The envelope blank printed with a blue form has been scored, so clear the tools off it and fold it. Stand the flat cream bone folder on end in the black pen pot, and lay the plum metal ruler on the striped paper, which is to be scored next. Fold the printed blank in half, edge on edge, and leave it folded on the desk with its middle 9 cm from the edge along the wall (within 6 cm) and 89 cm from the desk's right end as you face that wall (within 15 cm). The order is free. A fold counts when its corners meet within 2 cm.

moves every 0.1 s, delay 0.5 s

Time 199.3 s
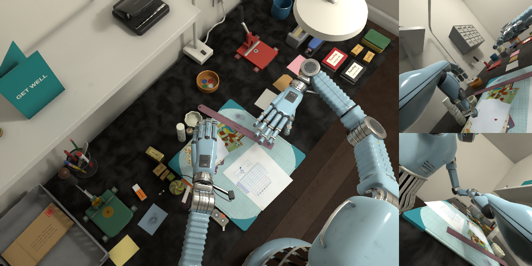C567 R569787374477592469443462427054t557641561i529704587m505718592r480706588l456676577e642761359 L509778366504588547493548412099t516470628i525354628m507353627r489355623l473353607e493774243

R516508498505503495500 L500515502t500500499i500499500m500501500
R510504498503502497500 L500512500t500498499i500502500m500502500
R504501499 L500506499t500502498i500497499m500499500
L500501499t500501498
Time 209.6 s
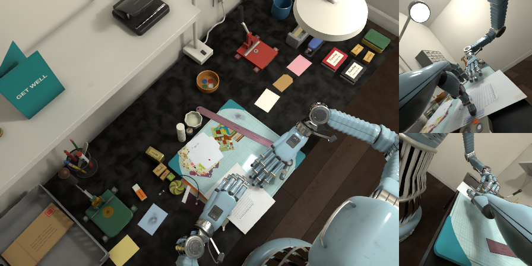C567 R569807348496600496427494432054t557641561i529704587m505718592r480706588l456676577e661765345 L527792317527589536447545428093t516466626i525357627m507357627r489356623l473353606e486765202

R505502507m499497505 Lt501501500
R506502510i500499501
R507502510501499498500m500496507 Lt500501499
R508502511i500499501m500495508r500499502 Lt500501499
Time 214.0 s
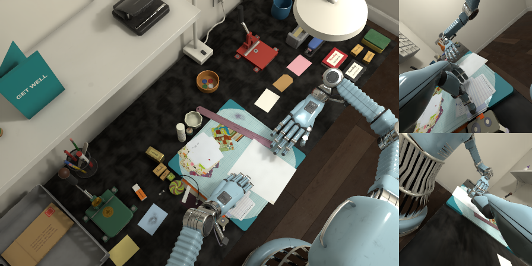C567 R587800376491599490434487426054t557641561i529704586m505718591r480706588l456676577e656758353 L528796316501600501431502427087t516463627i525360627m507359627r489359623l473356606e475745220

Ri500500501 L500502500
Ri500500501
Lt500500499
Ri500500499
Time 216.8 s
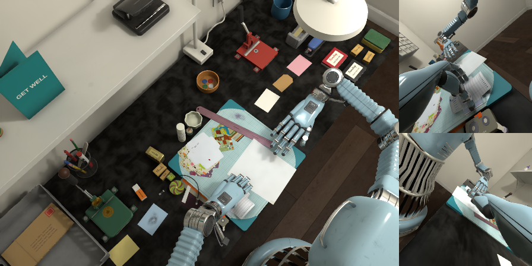C567 R587800376491599490434487426054t557641561i529704587m505718591r480706588l456676577e656758353 L528797316500600501431501427071t516453628i525366627m506366627r489369623l473367606e475744221

Lt500497500i500503500m500503500r500504500l500505500
Ri500500501 Lt500497500i500503500m500503500r500504500
L500500500t500494500i500505500m500504500r500503500l500503500
Lt500493500i500505500m500504500r500503500
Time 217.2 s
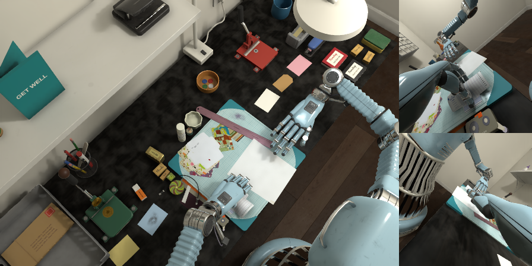C567 R587800376491599490434487426054t557641561i529704587m505718591r480706588l456676577e656758353 L528797316500600501431501427060t516448628i525372627m506371627r489374623l473371606e475744221

Lt501488500i499508500m500506500r500503500l500503500
Ri500500499 L500499499t501485499i499510500m500507500r500504500l500504500
L500498499t501485498i499511499m500508499r500505500l500504500
L500498500t500487497i500511499m500511499r500510500l500510500
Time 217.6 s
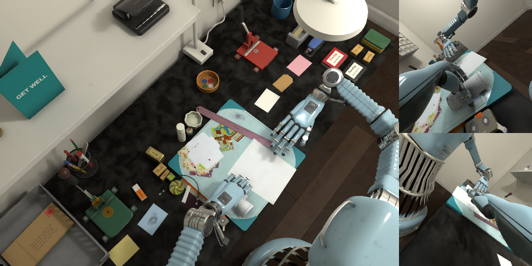C567 R587800376491599490434487426054t557641561i529704587m505718591r480706588l456676577e656758353 L528797316500600501431501427052t516445628i525377627m506375627r489379623l473376606e475744221

L500497500t500494498r500510500l500510500
L500496500m500506500r500509500l500509500
Ri500500501 L500496499t500497499i500504500m500504500r500506500l500505500
L501496499t500496500i500504500m500504500l500503500
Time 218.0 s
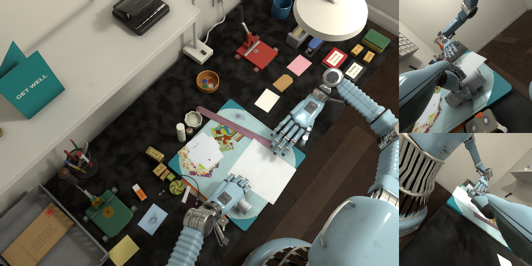C567 R587800376491599490434487426054t557641561i529704587m505718591r480706588l456676577e656758353 L528797316500600501431501427026t517429627i524388627m506383627r489383623l472381606e475744221

L501496500t500493498i500506499m500505500r500503500l500503500
L500496500t500495497i500507499m500507500r500506500l500507500
Ri500500499 L500496500t500495497
L500496500t500496498i500505500m500504500r500505500
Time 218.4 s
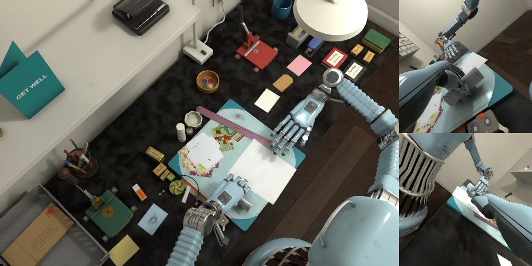C567 R587800376491599490434487426054t557641561i529704586m505718591r480706588l456676577e656758353 L528795316501600501431501427010t517421626i524396626m506393626r489395623l472392606e475744221

Ri500500499 Lt500498500i500503500l500502500
Lt500501501i500501500r500502500l500502500
Ri500500501 Lt500502501m500500501
Lt500502501
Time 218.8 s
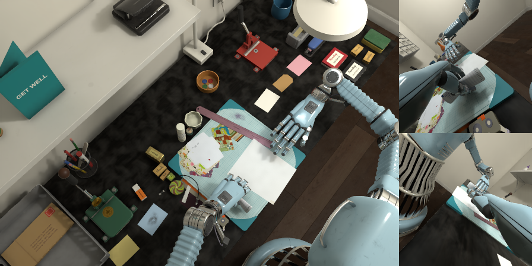C567 R587800376491599490434487426054t557641561i529704587m505718591r480706588l456676577e656758353 L528794316500600501431501427000t517416623i524402626m506400626r489401623l472399606e475743221

hold
hold
Li500500501
Ri500500499 L500500499t500499500i500502501m500502500r500503500l500503500
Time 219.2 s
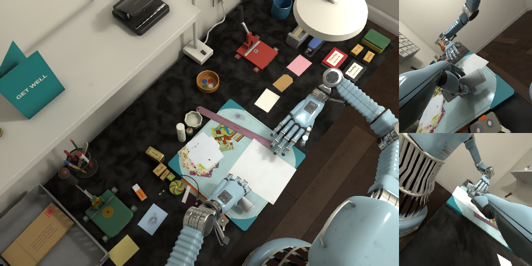C567 R587800376491599490434487426054t557641561i529704586m505718591r480706588l456676577e656758353 L528793316500600501431501427000t516417624i525402626m506402626r489404623l472401606e474742221

L500502499
L500504500i500501500m500501500r500501500l500501500
L500503500t500504501i500496500m500496500r500495500l500495500
L500502499t500508501i500490500m500491500r500489500l500489500
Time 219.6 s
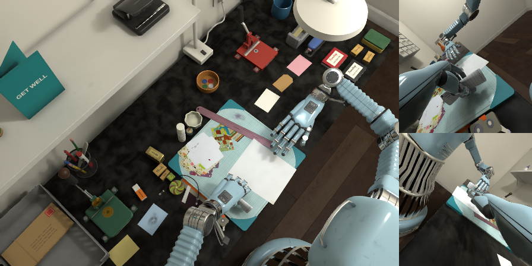C567 R587800376491599490434487426054t557641561i529704587m505718591r480706588l456676577e656758353 L528793316500600501431501427000t516418625i525403626m506401627r489404623l472401606e474742221

Ri500500501 Lt500513502i500486500m500487500r500489500l501486501
Lt500511500r500489500l501488500
Lt500508500r500492500l500492499
hold
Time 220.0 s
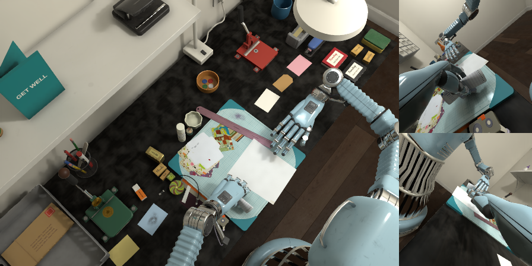C567 R587800376491599490434487426054t557641561i529704586m505718591r480706588l456676577e656758353 L528794316501600501431501427000t516419625i525403627m506402627r489405623l472402606e475743221

Ri500500499 Lt500500501
Lt500500501
Lt500501499
Lt501503498i500495500m500495500r500494500l500495500
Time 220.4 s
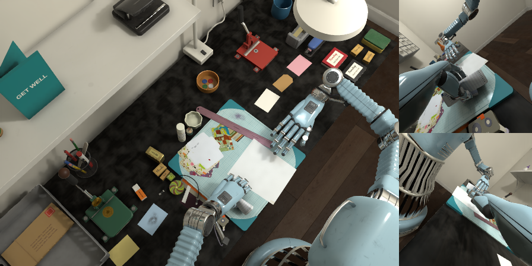C567 R587800376491599490434487426054t557641561i529704587m505718591r480706588l456676577e656758353 L528795316501600501431501427026t516431626i525389627m506389627r489391623l473387607e475743221

Ri500500501 Lt500504499
Lm500496500
hold
Lt500506500i500495500m500494500r500495500l500495500
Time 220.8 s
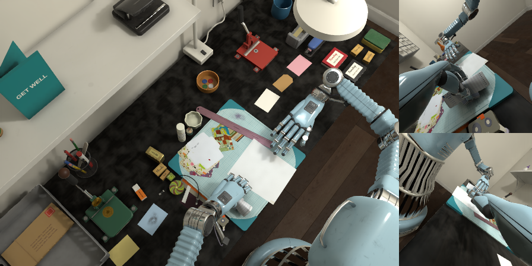C567 R587800376491599490434487426054t557641561i529704586m505718591r480706588l456676577e656758353 L528795316500600501431501427028t516434628i525389627m506389627r489389623l472385606e475743221

Ri500500499 L500500500
Li500496500m500496500
Lt500503500
Lt500507500i500494500m500495500r500494500l500494500
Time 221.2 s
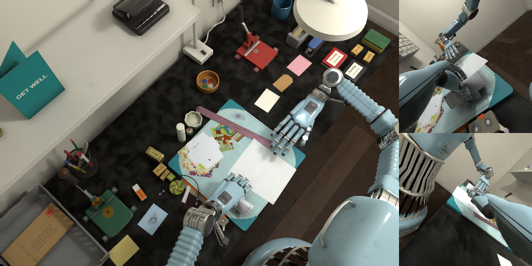C567 R587800376491599490434487426054t557641561i529704587m505718591r480706588l456676577e656758353 L528795316500600501431501427037t516437627i525384627m506384627r489383623l472380606e475743221

hold
Ri500500501 Li500496500
Lt500503500
Lt500506500i500496500m500495500r500496500l501496500
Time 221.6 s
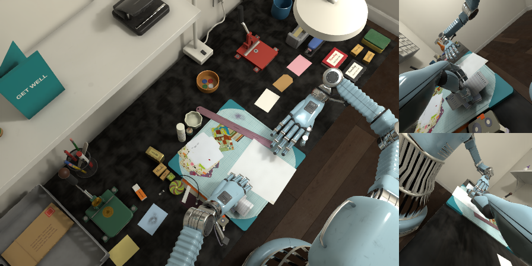C567 R587800376491599490434487426054t557641561i529704586m505718591r480706588l456676577e656758353 L528795316500600501431501427046t516441627i525379627m506379627r489378623l472376606e475743221

Lt500506500
Ri500500499 Lm500497500
hold
Ri500500499 Lt500504500i500496500m500497500r500497500l500497500
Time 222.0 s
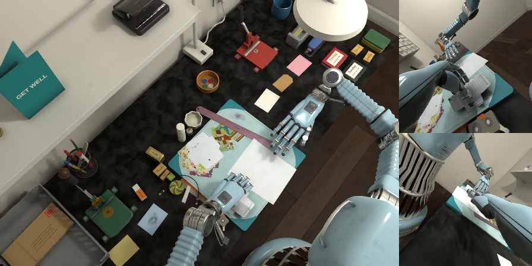C567 R587800376491599490434487426054t557641561i529704587m505718591r480706588l456676577e656758353 L528795316500600501431501427056t516446628i525374627m506374627r489373623l472370606e475743221

hold
Ri500500501
hold
hold
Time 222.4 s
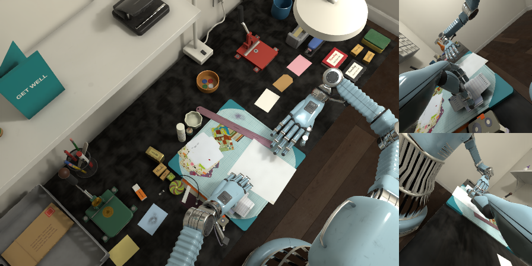C567 R587800376491599490434487426054t557641561i529704587m505718591r480706588l456676577e656758353 L528795316501600501431501427065t516452628i525370627m506370627r489369623l473366606e475743221

hold
hold
Ri500500499
hold
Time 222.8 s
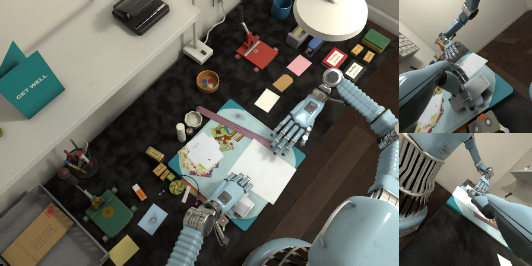C567 R587800376491599490434487426054t557641561i529704587m505718591r480706588l456676577e656758353 L528795316500600501431501427072t516455628i525367627m507367627r489367623l473363606e475743221

hold
L502498501t500496500i500504500m500504500r500503500l500504500
Ri500500501 L503497501t500498500i500502500m500501500r500506500l500506500
Lt500496500i500504500m500504500r500504500l500504500
Lt500495500i500505500m500505500r500505500l500504500
L500500500t500495500i500505500l500503500
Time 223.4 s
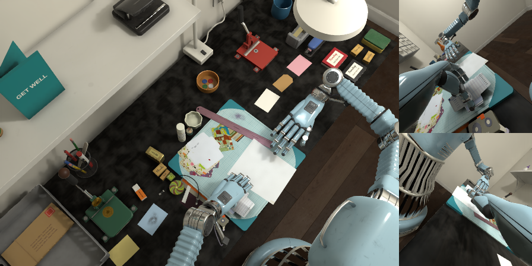C567 R587800376491599490434487426054t557641561i529704587m505718591r480706588l456676577e656758353 L528795316500600501431501427072t516455628i525367627m507367627r489367623l473363606e475743221

Ri500500499 Lt500499500i500501500m500501500
Lt500497500i500502500m500501500
Lt500495500i500504500m500504500r500503500l500503500
Lt500498500i500502500m500501500
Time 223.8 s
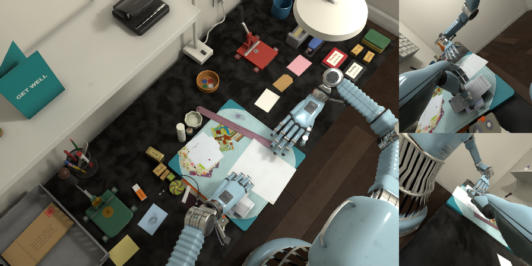C567 R587800376491599490434487426054t557641561i529704587m505718591r480706588l456676577e656758353 L528794316500600501431501427063t516451628i525371627m506372627r489372623l473369606e475743221

Lt500497500i500503500m500503500
Ri500500501 Lm500501500
Lt500496499i500504500m500504500r500503500l500503500
Lt500499500i500501500m500501500
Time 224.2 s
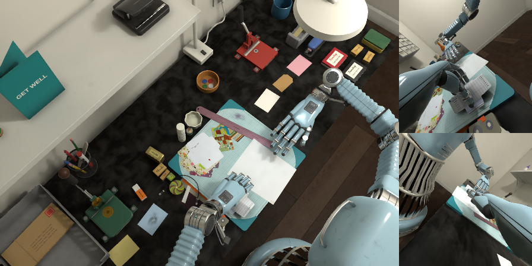C567 R587800376491599490434487426054t557641561i529704587m505718591r480706588l456676577e656758353 L528794316500600501431501427055t516447628i525375627m506375627r489375623l473372606e475743221

Lt500498500i500502500m500503500r500502500
Ri500500499
Lt500497499i500504500m500504500r500502500l500502500
Lt500498500i500501500m500501500r500505500l500505500
Lt500498500i500502500m500502500r500502500l500502500
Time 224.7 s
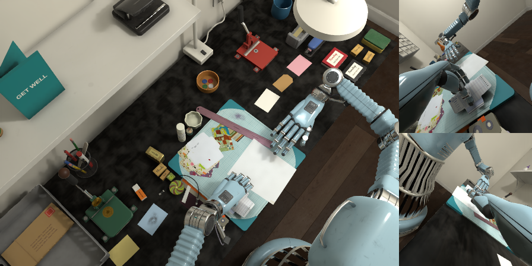C567 R587800376491599490434487426054t557641561i529704587m505718591r480706588l456676577e656758353 L528794316500600501431501427047t516442627i525379627m506378627r489379623l473376606e475743221

Ri500500501 Lt500498500i500502500r500506500l500505500
Lt500496500i500503500m500502500l500504500
Lt500496500i500503500
Lt500496500i500503500m500502500r500502500l500502500
